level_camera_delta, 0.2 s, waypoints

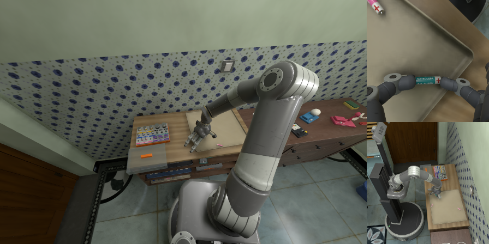R 119 783 458, -9 99 -8, -75 -12 -65, 41, tips 0 -33 158, 30 111 168, 0 31 160, -30 110 168. Base. Camera 1651, 0 78 63, 100 0 0

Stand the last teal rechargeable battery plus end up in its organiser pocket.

R504501499500532500485t500501500i500500499m500497498r500501500 B500500500
